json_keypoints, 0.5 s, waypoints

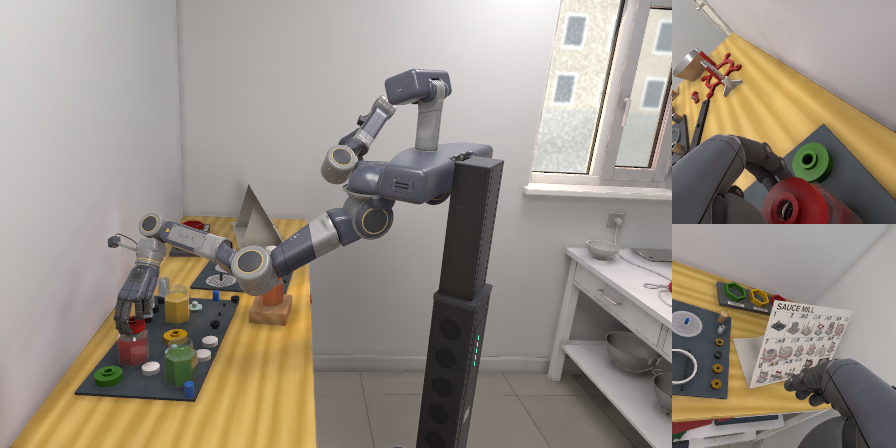R 416 -264 402, 0 0 -100, 100 0 0, 96, tips 15 -12 123, 21 106 124, 4 106 125, -13 107 122, -28 104 102. L 518 564 111, 2 0 -100, 42 -91 0, 54, tips 15 -13 124, 24 -83 125, 7 -81 125, -10 -40 65, -21 -39 59. Base. Camera -458 1273 739, 49 -82 -30, -85 -52 6
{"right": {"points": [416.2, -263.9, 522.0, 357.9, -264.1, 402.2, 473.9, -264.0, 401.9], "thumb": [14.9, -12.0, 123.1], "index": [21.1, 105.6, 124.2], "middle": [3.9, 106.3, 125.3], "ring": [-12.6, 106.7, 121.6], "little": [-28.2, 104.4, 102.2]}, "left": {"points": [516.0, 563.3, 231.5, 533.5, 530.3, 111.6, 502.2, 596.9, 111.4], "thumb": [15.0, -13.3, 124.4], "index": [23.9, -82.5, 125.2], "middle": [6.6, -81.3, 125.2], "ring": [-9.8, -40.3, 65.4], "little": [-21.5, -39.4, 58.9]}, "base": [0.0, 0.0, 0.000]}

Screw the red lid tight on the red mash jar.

{"right": {"points": [416.1, -264.2, 522.1, 357.7, -264.4, 402.2, 473.7, -264.3, 401.9]}, "left": {"points": [516.0, 563.4, 226.6, 523.6, 535.7, 106.7, 512.2, 591.3, 106.6], "thumb": [16.8, -43.4, 118.2], "index": [22.9, -65.2, 123.1], "middle": [5.4, -64.9, 121.1], "ring": [-9.7, -40.3, 59.3], "little": [-20.4, -40.4, 55.1]}, "base": [0.0, -0.1, 0.000]}
